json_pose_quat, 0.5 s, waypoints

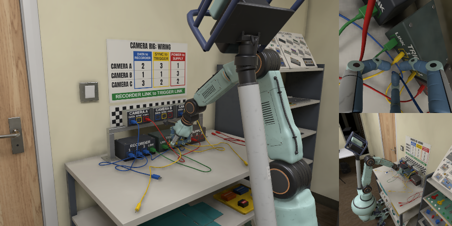R 534 2 904, 58 -2 -82, 37 -89 28, 20, tips 0 -19 133, 15 9 133, -15 9 133. Base. Camera -403 773 1296, 77 -61 -20, -62 -79 0
{"arm": {"position": [0.534, 0.002, 0.904], "rotation": [0.083, 0.926, 0.223, 0.292], "gripper": 0.020, "thumb": [0.000, -0.019, 0.133], "index": [0.015, 0.009, 0.133], "middle": [-0.015, 0.009, 0.133]}, "base": [0.000, 0.000, 0.000]}

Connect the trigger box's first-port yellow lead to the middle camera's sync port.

{"arm": {"position": [0.499, 0.007, 0.937], "rotation": [0.085, 0.925, 0.229, 0.290], "gripper": 0.018, "thumb": [0.000, -0.017, 0.133], "index": [0.015, 0.008, 0.133], "middle": [-0.014, 0.009, 0.133]}}
